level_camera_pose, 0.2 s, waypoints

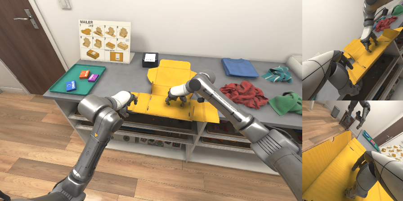R 130 573 527, 1 99 15, -98 -2 19, 39, tips 12 9 133, 17 81 135, 7 47 72, -11 45 64. L -95 503 434, 13 95 28, -48 31 -82, 36, tips 13 -15 134, 16 -86 135, 7 -47 80, -11 -43 71. Base. Head 9 46. Camera 591, 0 72 70, 100 0 0
R533643382501599515402498519039t500500500i500500500m500500500r500500500 L476626358513595528452531418036t500500500i500500500m500500500r500500500 B500500500 E500500

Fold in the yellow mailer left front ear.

R532647382499599514402496519024t501511500r500499501 L476630351512595528454530416036t500501500
